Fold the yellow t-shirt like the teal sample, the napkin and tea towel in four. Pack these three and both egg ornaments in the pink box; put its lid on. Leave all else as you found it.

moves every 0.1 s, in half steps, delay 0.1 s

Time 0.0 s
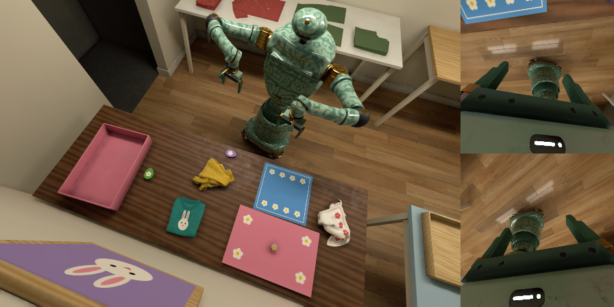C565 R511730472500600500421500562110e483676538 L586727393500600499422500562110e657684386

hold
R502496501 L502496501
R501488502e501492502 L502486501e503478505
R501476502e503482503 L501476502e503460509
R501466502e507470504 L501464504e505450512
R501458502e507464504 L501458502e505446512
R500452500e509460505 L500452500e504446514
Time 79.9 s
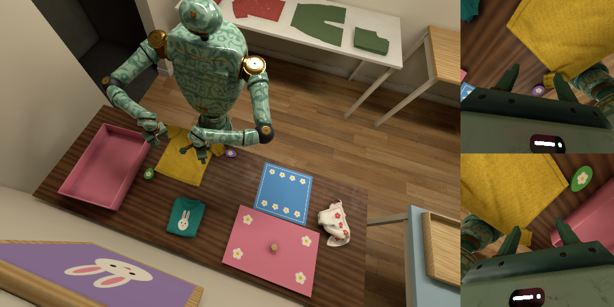C565 R414739378500600500421500439070e363689429 L471739358500600500476500597070e543685363

R500554500e491524489 L501552502e498528485
R501546502e491526489 L501546502e498530487
R500540500e491526489 L500540500500500500500e498528487
R500538500e491526487 L500540500e498528487
R501540502e491528487 L502540501e498528485
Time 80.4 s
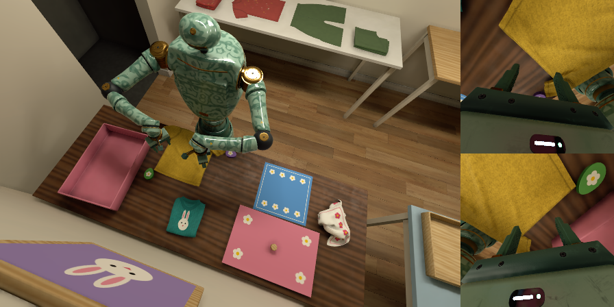C565 R414754378500600500421500439070e360695426 L471754358500600501477499597070e543692359

R501538502e491524487 L502538501e498524485
R500532500e491518487 L499530502e498518485
R500518500500498500500e493506488 L499518502e498508487
Re496494493 Le498496493
R501496502
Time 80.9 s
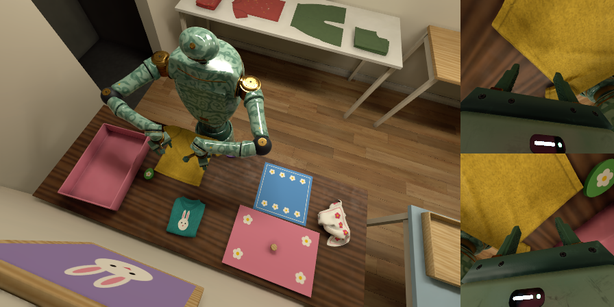C565 R414762378500600500421500438070e357700422 L471762358500600501477499597070e543698355

L501498502498500499500
hold
L500500500
R497504491500494500496 L497504491500506500496
R491512474500484500500 L492510472500518500500
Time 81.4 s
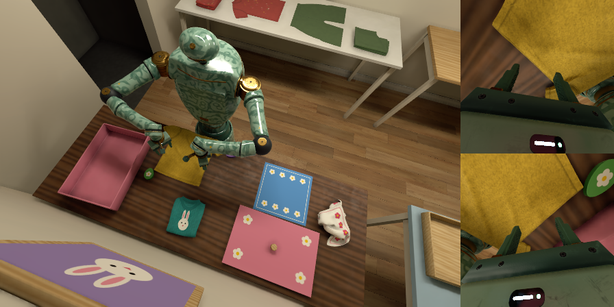C565 R414761378500600500421500438070e357699422 L471762358500600500477500597070e543697355

R486518458500474500495 L486516456500526500496
R486520452500470500500 L484518449502530501500
R486518452500468500496 L484518451499532502496
R487518454498468499500 L485518454499532502500
R487518454498470501496 L486518452499530502496
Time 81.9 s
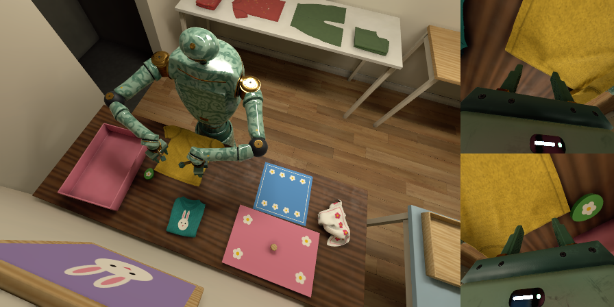C565 R411766368500600501437501422058e361703419 L468766348500600501499499600058e539702355

R485520454498470501500 L484518451500530500500
R486518452498470499496 L484518451498530499496
R487518452498470499500 L483516453498530501500
R489514461499476502500 L487512460498526501500
R494506479499488502500 L494508479
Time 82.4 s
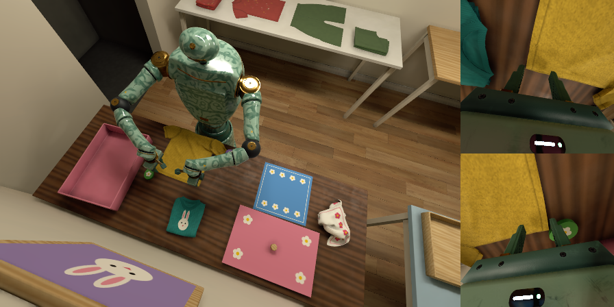C565 R407771354500600500464501407050e366708415 L463771333500600501530499596050e532707355

L497502495
R499500502498500499500
hold
hold
R499508502 L502510501
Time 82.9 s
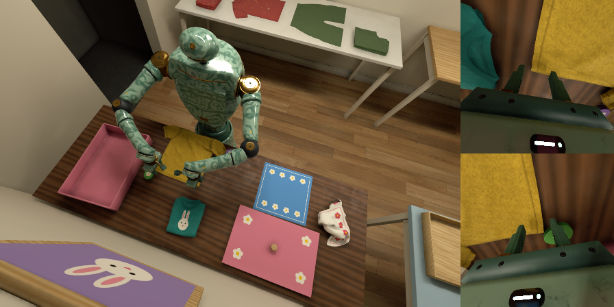C565 R406772352500600500467500406050e368709414 L462771332500600500533500594050e530708356

R499518504 L502520501
R499524504 L502524501
R498524501 L502524501
R499524502 L502524501
R499522504 L502522501
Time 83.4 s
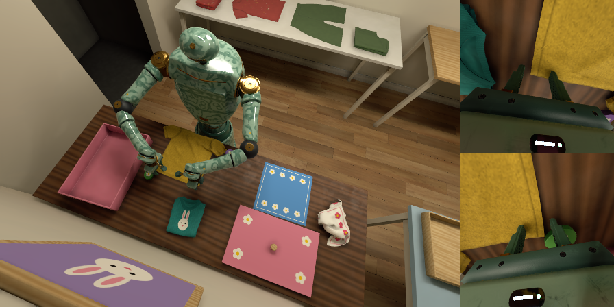C565 R406777353500600500466500406050e368712414 L463777332500600500533500595050e530711356

R499514504 L501512502
L501504502
hold
hold
R499504502500500500493 L500504500500500500493
hold
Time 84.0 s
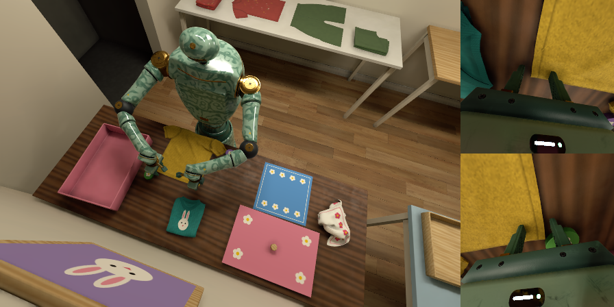C565 R406779353500600500466500406049e369714414 L463779332500600500533500595050e530712357

hold
hold
R498504499499500502493 L500502500500500500493
hold
hold
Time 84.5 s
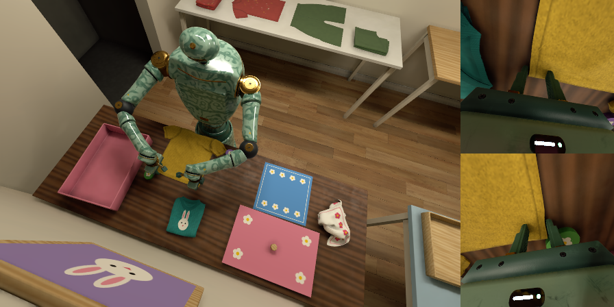C565 R406779353500600500466500406036e369714414 L463779332500600501533499594036e530712357

R500504500500500500490 L500504500498500499490
R500504500500500500490 L500504500498500499490
hold
R498504499498498501494 L501504498500500500493
hold
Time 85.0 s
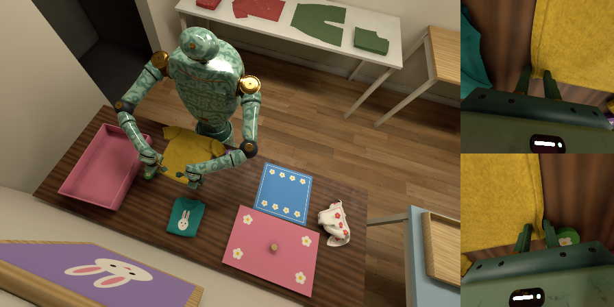C565 R406779353500600501466501406026e369714414 L463779332500600500533500594026e530712357

R498504499500500500500
hold
R500504500500500500492 L500504500498500499493
hold
L501504498500500500500
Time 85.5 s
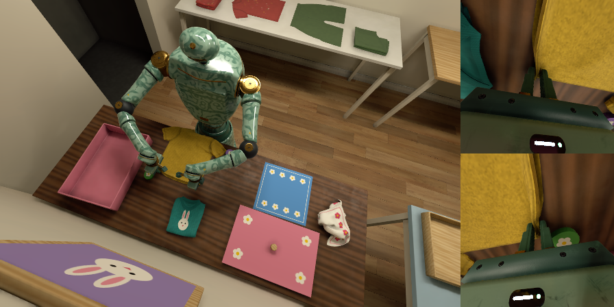C565 R406779353500600500467500406013e369714414 L463779332500600500533500594013e530712357

hold
R500504500499500502495 L500504500500500500494
hold
R500504500500500500500 L502504501500500500503
hold
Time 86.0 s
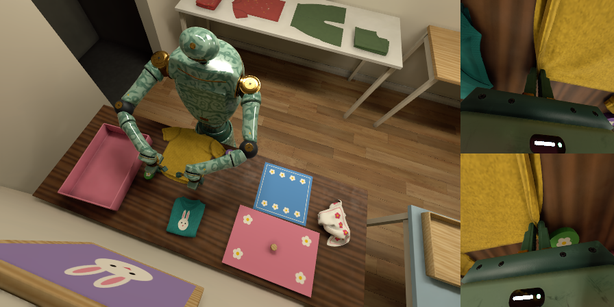C565 R406779353500600500467500406007e369714414 L463779332500600500533500594006e530712357

R499504502500500500495 L502504501500500500495
hold
hold
hold
hold
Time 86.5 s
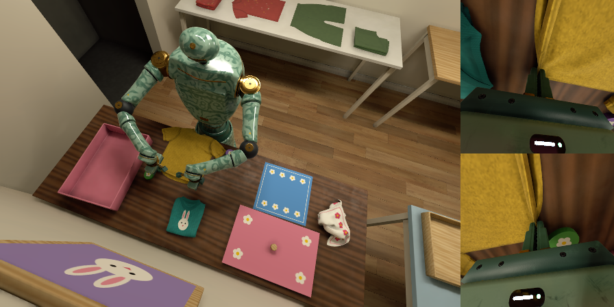C565 R406779353500600500467500406003e369714414 L463779332500600500533500594003e530712357

hold
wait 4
R500494500 L502494501
R502484499 L502484499
R504478499 L502480499
R506478500 L504482499
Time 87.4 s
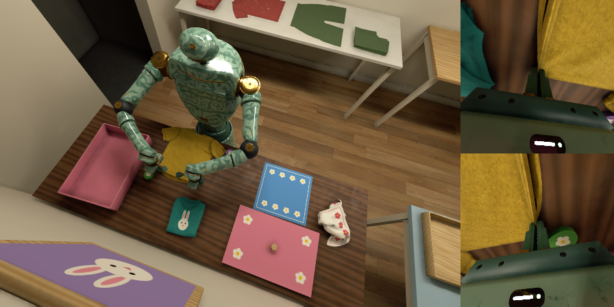C565 R406777353500600500467500406003e369713414 L463777331500600501533499594003e530711356

R506484494 L506486495
R506488487 L507490492
R503490482 L508492488
R505492478 L507494485
R503494478 L505496485498498499500
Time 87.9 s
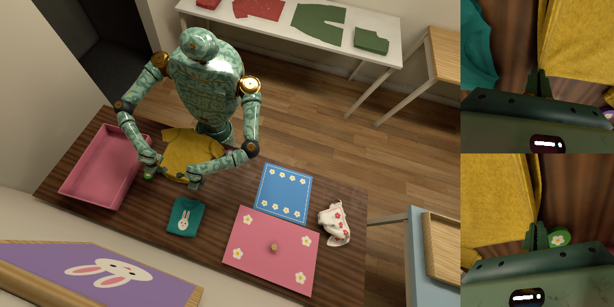C565 R407774350500600500467500406003e370711412 L464774330500600501533499594003e531710356

R503498478 L503498484
R500502479498498499500 L503500484500498500500
R501506482498496499500 L504502487500496500500
R501508484500496500500 L504504489
R501512484499496502500 L502504488499496502500
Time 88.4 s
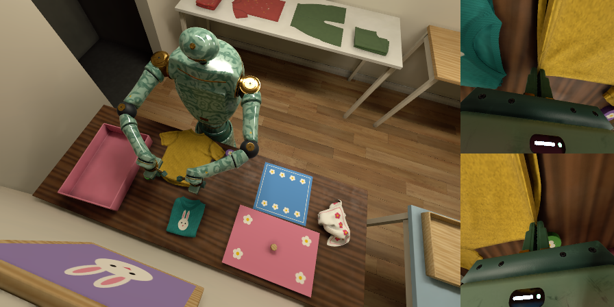C565 R408774344500600500469500405003e375711409 L466774325500600500531499595003e530709356

R499516483499496502500 L500506485499496502500
R499518483500496500500 L502508488498496499500
L500504494
R501502498 L501500498
L500498500
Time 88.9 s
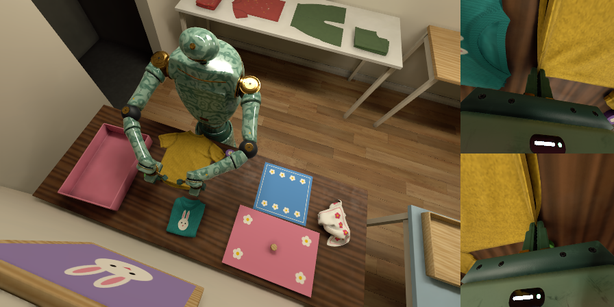C565 R408778340500600500471500404003e380713406 L466776322500600500528500596003e529710356

hold
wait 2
R498500493500500500514
R496502486500500500531
R496502486
R497500489500500500505
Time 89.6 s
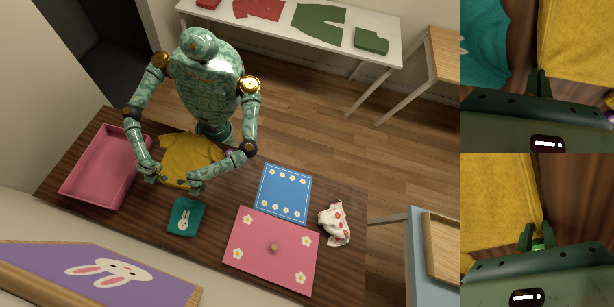C565 R407778339500600500471500404021e381713405 L466776322500600500528500596003e529710356

R500488494
R501476496498500501504
R503462497
R505454497500500500500
R510456501500502500500
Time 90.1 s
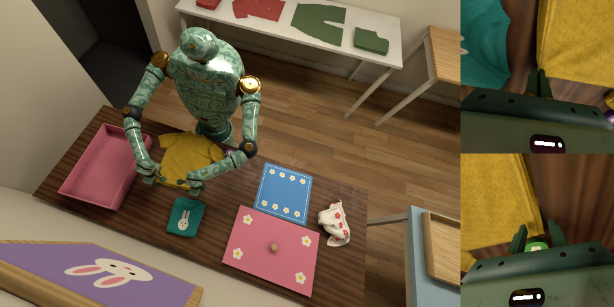C565 R407774337500600500471499404043e382711404 L466776322500600500529500596003e529710356

R519466508500506500504
R531470522500510500500
R547472539500512500500
R561476552500514500500
R573476562501514498504
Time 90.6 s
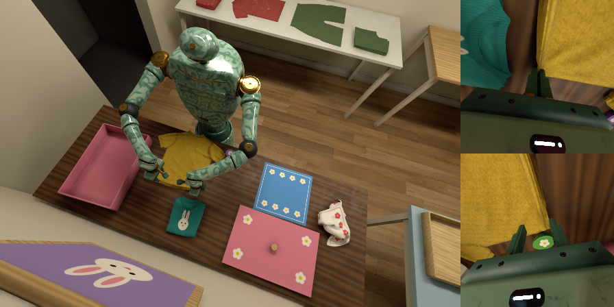C565 R414764341500600499465499406047e379706405 L466776322500600500529500596003e529710356

R581480569502512499500
R585484572502512499500
R584488566502514501500
R582492559500514500500
R580496552501512498500
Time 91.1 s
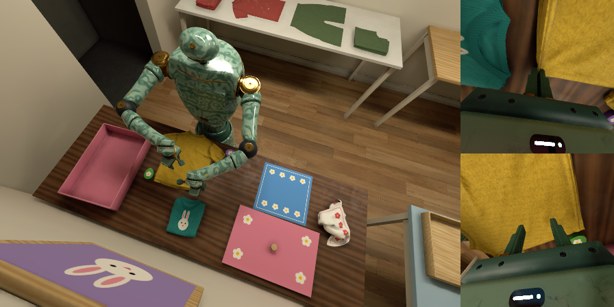C565 R434760358499600499454499411051e379702404 L466776322500600500528500596003e529710356

R580502545502510499500
R583502542502510499500
R586502541500510500500
R589504538500510500500
R591506538501510498500
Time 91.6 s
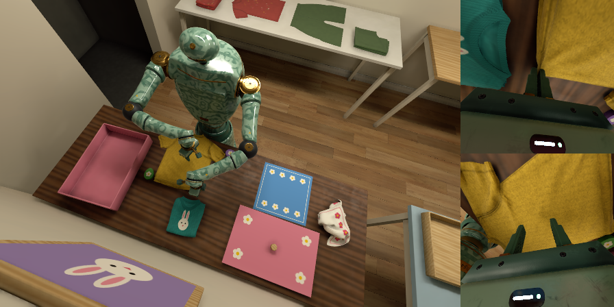C565 R457760369499600500445500417051e390699398 L466776322500600500529500596003e529710356

R588508535501510498500
R584508532500510500500
R577508528500510500500
R570508525499510498500
R561510521499510498500
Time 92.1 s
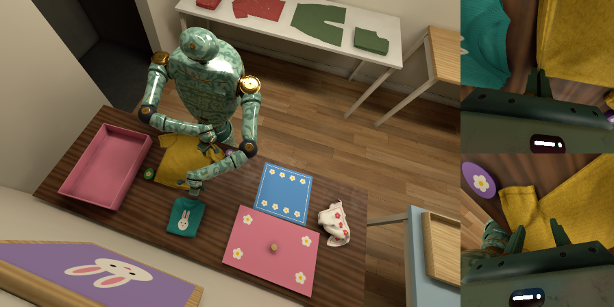C565 R477762377499600500438500422051e410698394 L466776322500600500529500596003e529710356

R549512517500508500500
R542516513500506500500
R534518511
R527522508
R523528507500502500500
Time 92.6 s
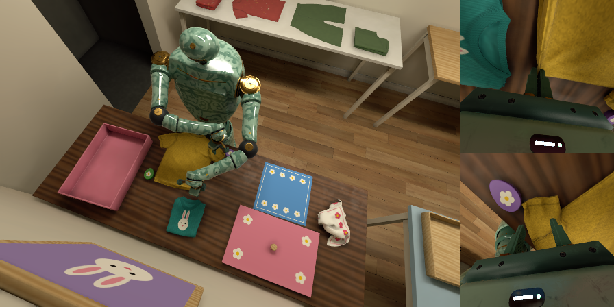C565 R492766382499600500432500427051e422700394 L466776322500600500529500596003e529710356

R521532506
R515530505
R508518502
hold
R500500500
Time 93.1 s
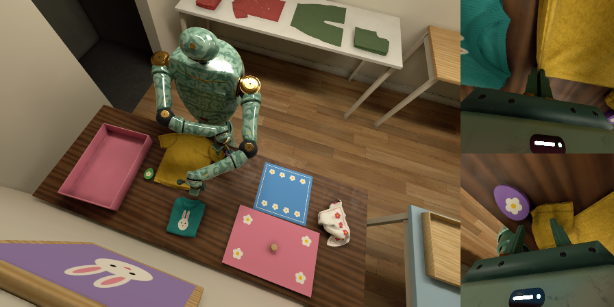C565 R497773383499600500431500427051e427705395 L466776322500600500529500596003e529710356

hold
R499500502
R498508501
R496516501
R496518499e493520504
R496518499
